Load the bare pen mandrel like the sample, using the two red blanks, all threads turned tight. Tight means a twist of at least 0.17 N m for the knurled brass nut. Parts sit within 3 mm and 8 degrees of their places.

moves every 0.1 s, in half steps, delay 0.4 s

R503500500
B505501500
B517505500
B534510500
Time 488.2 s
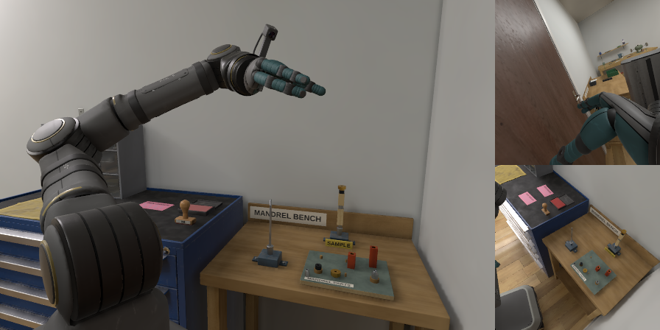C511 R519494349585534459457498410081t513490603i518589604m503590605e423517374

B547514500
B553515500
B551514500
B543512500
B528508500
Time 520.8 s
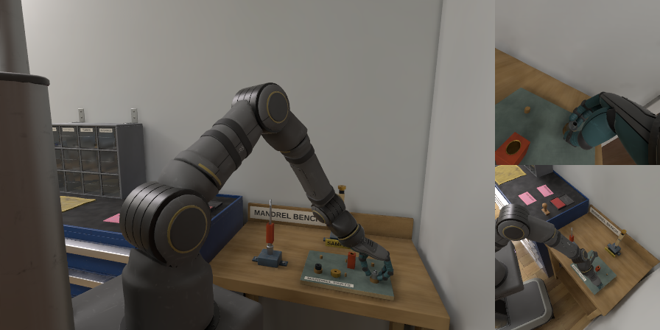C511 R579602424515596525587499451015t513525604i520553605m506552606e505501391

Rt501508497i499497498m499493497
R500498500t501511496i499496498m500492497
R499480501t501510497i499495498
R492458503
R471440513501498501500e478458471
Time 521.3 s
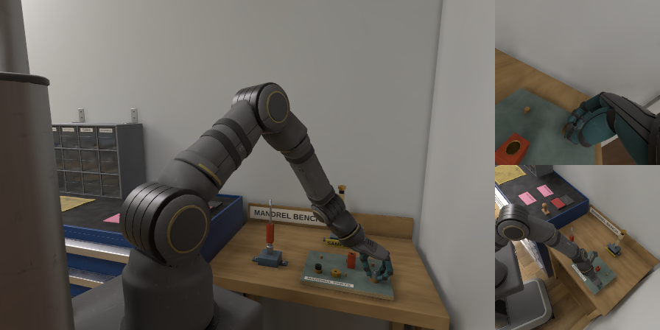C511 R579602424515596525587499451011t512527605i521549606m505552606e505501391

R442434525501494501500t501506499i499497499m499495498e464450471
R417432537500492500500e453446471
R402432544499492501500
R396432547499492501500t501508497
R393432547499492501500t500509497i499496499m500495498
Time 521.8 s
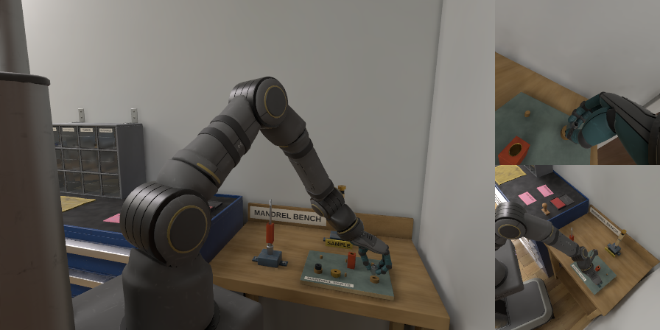C511 R578597425515595526587499451008t513529604i520549605m506550605e504498389

R393432547500492500500t500510497m500494498
R393432547500492500500
R393432547500492503500
R395432548500490503500
R395432548500490503500
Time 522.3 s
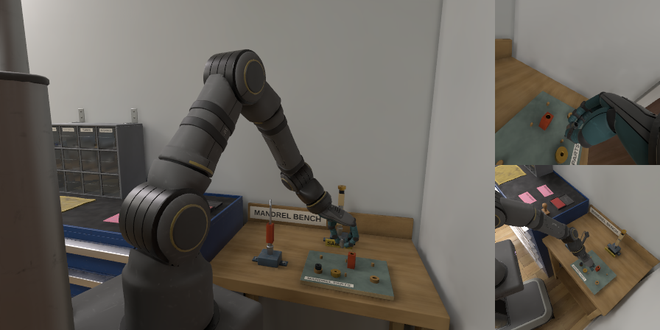C511 R558583434513596526590500456009t513528604i520549605m505550605e493487383

R396432547499492501500
R397434545500492500500t501508498m500495498
R403438543500492500500t501509497m500494497
R420450537t500508498m500495498
R442462528500496503500t500506498i499497499m500496498
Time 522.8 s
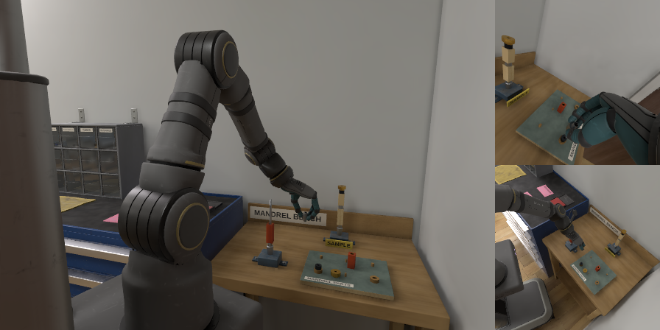C511 R535568444511596527593500462008t512529604i520549605m505550606e482481377

R468478516
hold
R499496501500498500500t500507498
hold
hold
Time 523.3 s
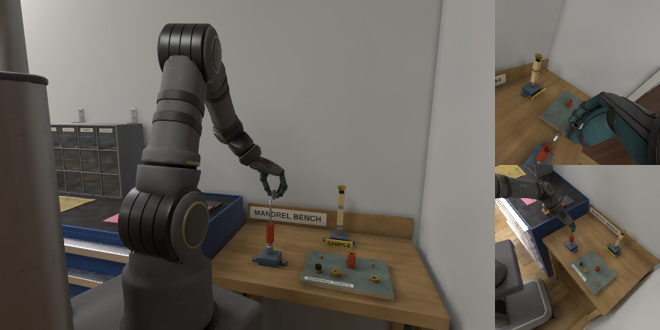C511 R516556452510596528594500467009t512528604i520548605m506550606e476479375

hold
hold
R503506508496500499500
R506512517490500496500
R506516520489500495500
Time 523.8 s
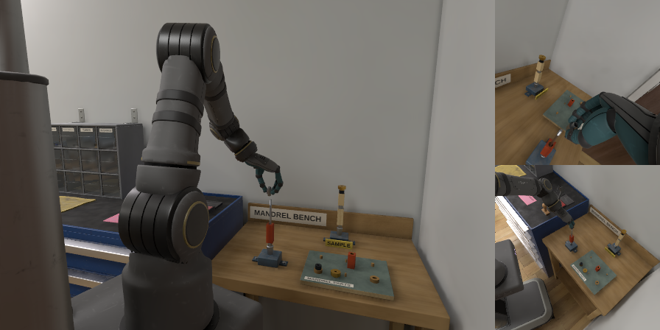C511 R514555453509596528595501468009t512528604i519549605m506550606e476479375

R504516515491500497500
R503516508496500499500
R503516503
R503512500
hold
hold
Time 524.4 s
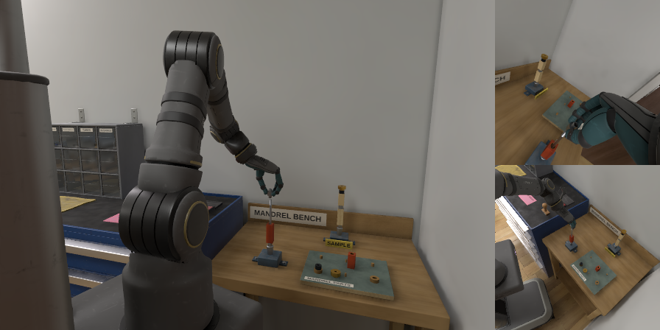C511 R515557456511597523595497468009t512528604i519549605m506550606e477481380

hold
R500510500
R500520500
R501530501
R501534501
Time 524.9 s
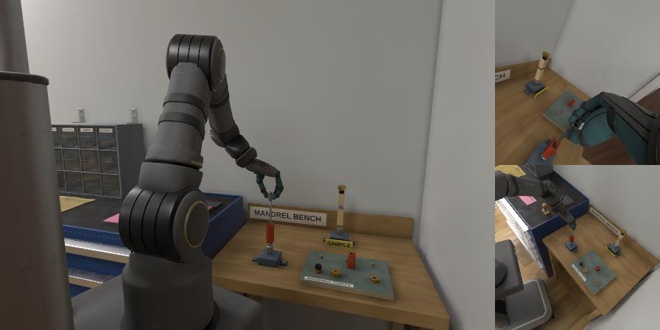C511 R515559456511597522595496468009t512528604i519548605m506550606e478482381

R500546500
R501556499
R500560500
R500554500
R500540500
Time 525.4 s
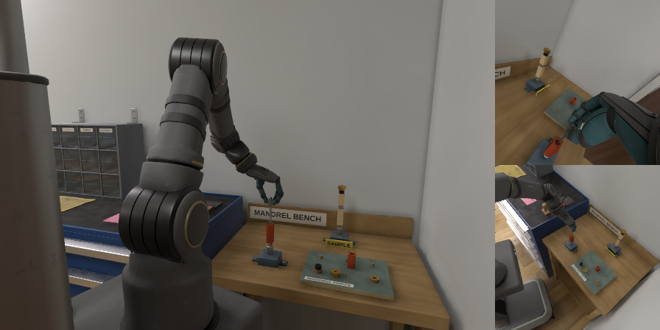C511 R515564456511597522595496468009t512528604i519549605m506551606e478483383

R501530499
R501522499t501508498m499494498
R501518499t501506498i500497499m500495498
R500512500
hold
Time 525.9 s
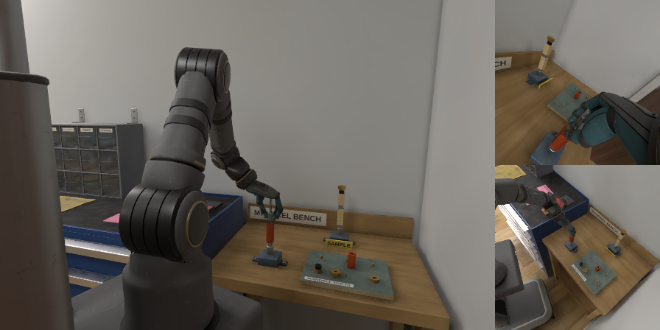C511 R515575456511597522595496468009t512528604i520549605m506551606e480486388

Rt500507498
Rt500508498
Rt500510497i499496498m499495498
Rt500508498i499497499m499496499
Rt500502500i500499500m500499500
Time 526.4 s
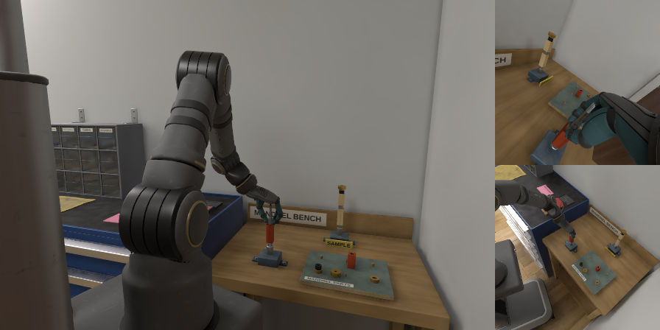C511 R515578456511597522595496468009t512528604i520549605m506550605e480487389

Rt500499500i500501500m501500500
Rt500498500i500501500m501501500
Rt500498500i500502500m500502500
Rt500497500i500503500m500503500
Rt500494500i500507500m500507500
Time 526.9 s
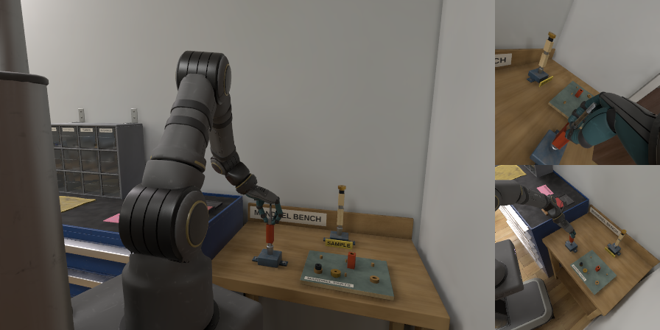C511 R515578456511597522595496468010t512528604i520549605m505551605e480487389

Rt501490500i500512500m500513500
R503500500i500510500m500510500
Rm499505500
hold
hold
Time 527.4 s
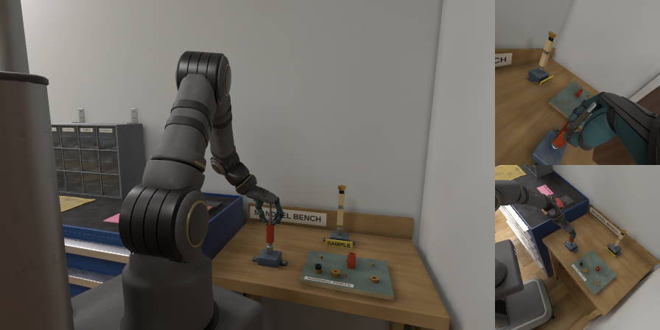C511 R515578456511597522595496468020t512523604i520555605m506556605e480487389

R501498496
R497492480
R499488460
R520496439503502500500
R548508427506504500500
R585522438506506500500
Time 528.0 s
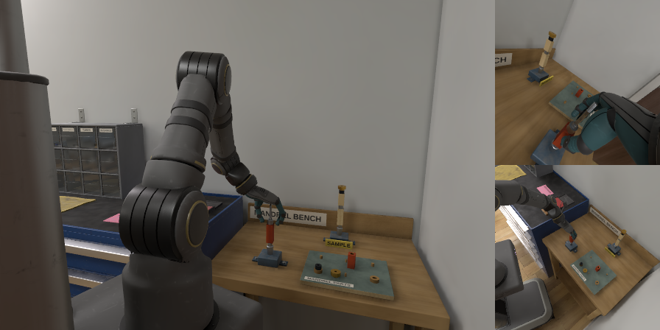C511 R515578456511597522595496468035t513516604i520563605m505563605e480487389

R611528454507506501500e535504492
R628530471507506501500e547514506
R633530478508506500500
R633530478507506498500
R630530478507506498500
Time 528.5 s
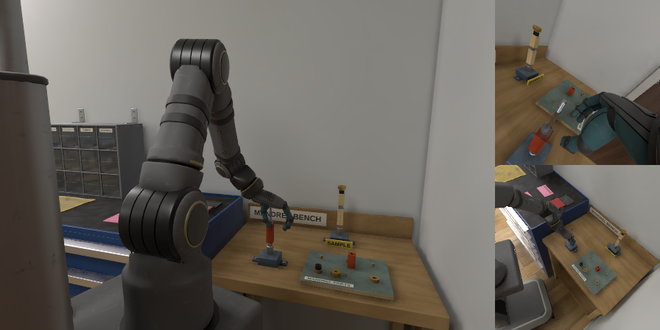C511 R521579445512596524594497466035t513516604i520563605m505563605e480483383

R628528480507506498500
R621526481508506500500
R599522484507504498500
R573516488
R542508494504502499500
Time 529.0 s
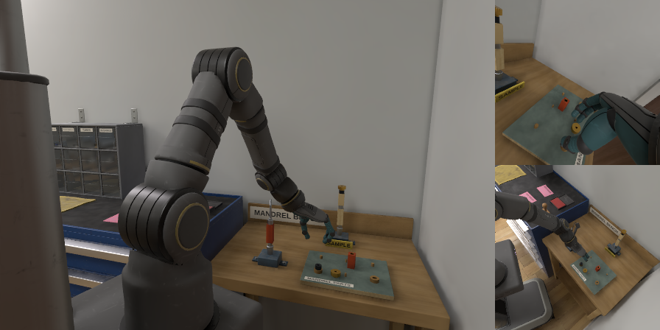C511 R548585440513595528593499462035t513516604i520563605m505563605e490487385

hold
hold
hold
R500500500
hold
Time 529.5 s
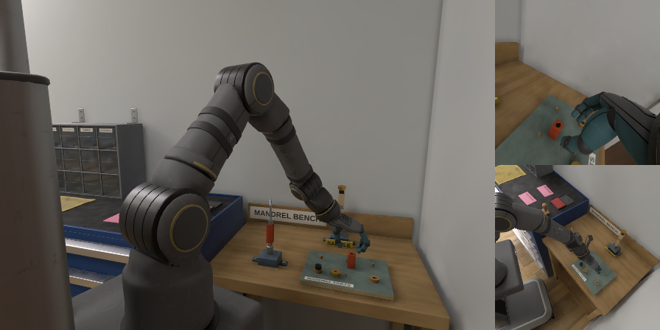C511 R568590437514594532591500460035t513516604i520563605m505563605e498493388

R501500499
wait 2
R504516507499500499500
R507534515
R510550521
R510552521
R509544520
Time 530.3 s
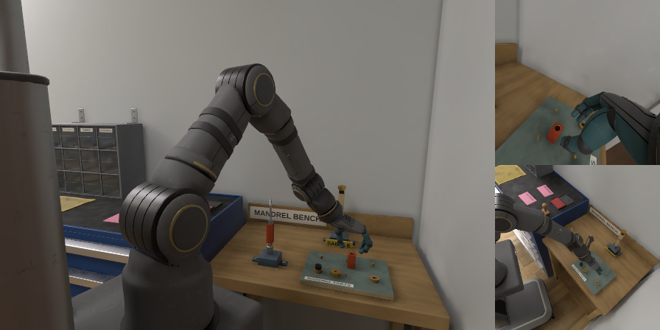C511 R568590437514593533591500459035t513516604i520563605m505563605e498493388

R507534515
R504520510
hold
R500502500
hold
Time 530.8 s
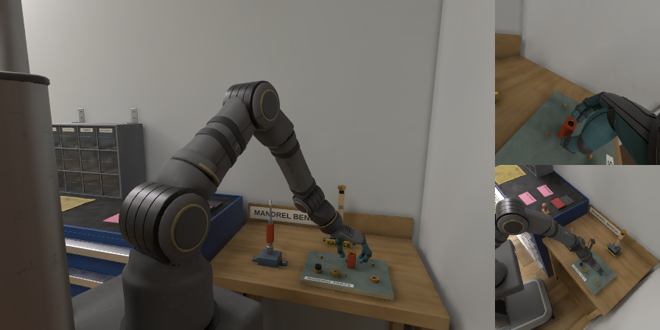C511 R570599441515594532591500459035t513516604i520563605m505563605e501500393

hold
Rt500503500i500497500m500498500
Rt500505500i500495500m500495500
Rt500505500
Rt500504500i500495500m500495500
Rt500504500i500495500m500495500
Rt500504500i500495500
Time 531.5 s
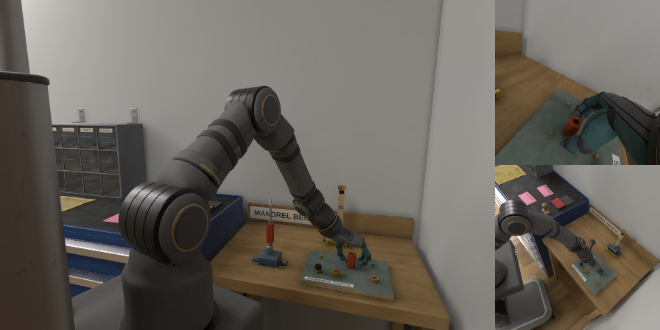C511 R570601442515594532591500459032t513517604i520561605m505562605e502502395

Rt500504500i500495500m500495500
Rt500504500i500495500m500495500
Rt500499500i500499500m500495500
Rt500503499i499499499m500500499
Rt500508498i499497499m500499499
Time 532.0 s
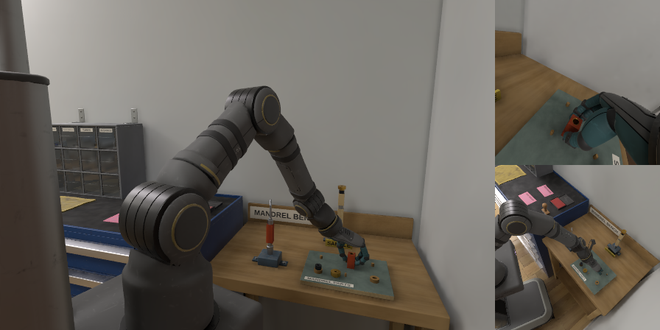C511 R570601442515594532591500459019t513523604i520554605m505555605e502502395

Rt501513496i499495498m500498498
R500496500m500496498
R500478500t501510497m500495498
R494456500e495474476
R470436502i499494499
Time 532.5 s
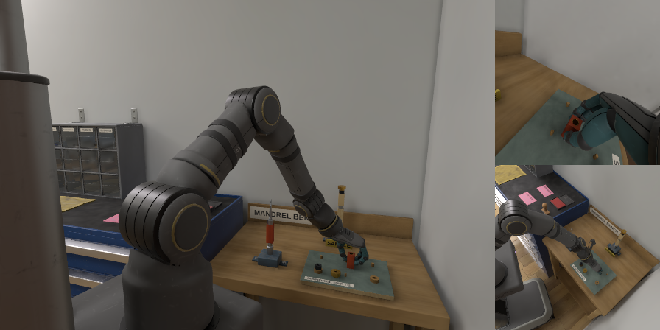C511 R570601442515594532591500459016t513524604i520552605m505553605e502502395

R441426504500498500500
R412420507500496500500
R398418507500494500500
R394418509500494500500
R391416509499494501500
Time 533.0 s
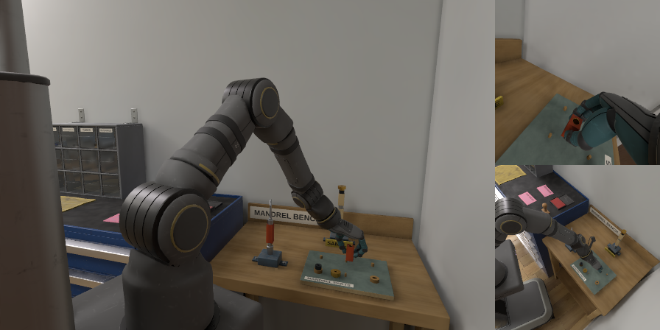C511 R568594442515593532591500459015t513525604i520552605m505553605e501498392

R391416509499494501500
R391416509500494503500
R391418514500494503500
R393420521499494501500
R397424531500494500500
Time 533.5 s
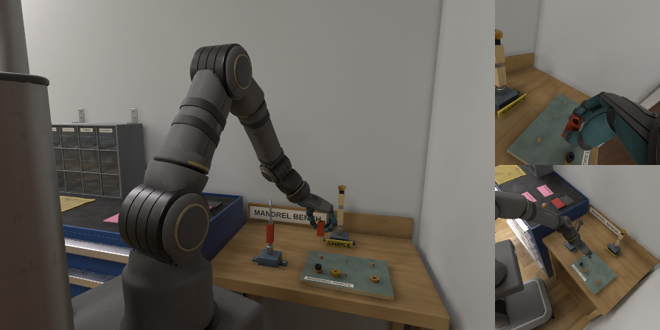C511 R547577444514593533593499463015t513525604i520552606m505553605e488485383

R403430540
R423444539500496500500
R443460533
R468478522499498501500
hold
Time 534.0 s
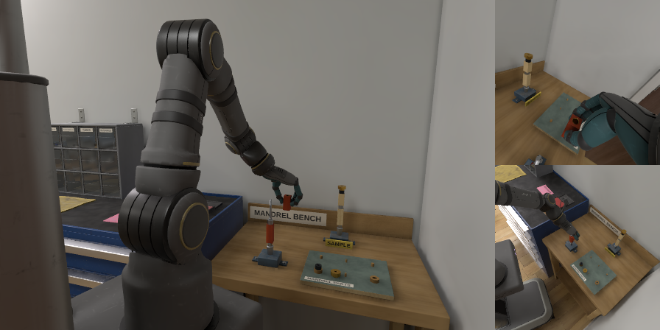C511 R524560448512593534594500467015t513525604i520552606m505553605e477479372

hold
hold
R503500500
hold
hold
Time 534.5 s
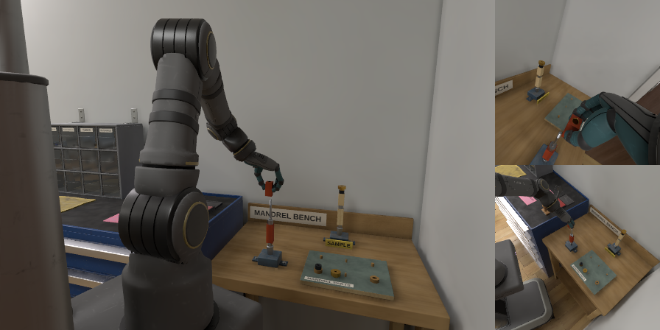C511 R514553453511594534595500468015t513525604i520552606m505553605e475478372

R506506508504500499500
R509514517506500497500
R509520517506500497500
R507520513
R503520506
R501522501
R503530500
R503540500
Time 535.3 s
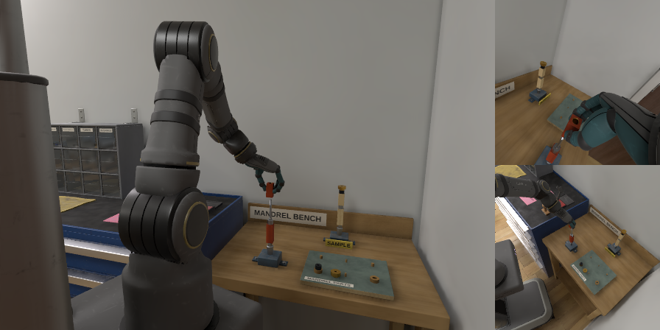C511 R515555455512593536595499468015t513525604i520552606m505553605e476479374

R503550500
R501556499
R501550499
R500538500
R500528500
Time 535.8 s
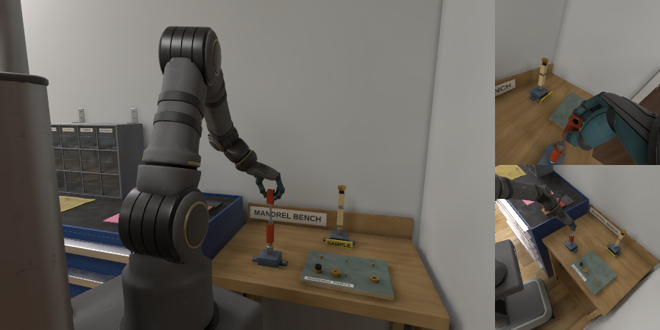C511 R515561456513592536595499468015t513525604i520552606m505553605e477480377

R501522499
R501514499
hold
hold
hold
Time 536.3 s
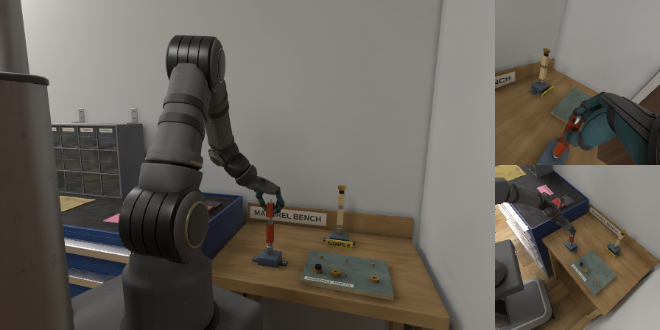C511 R515570456513592536595499468015t513525604i520552606m505553605e478482382

Rt501507499i499495499m500496499
Rt500502500i500498500m500499500
Rt500499500i500501500m500501500
Ri500502500
Rt500499500i500502500m500502500
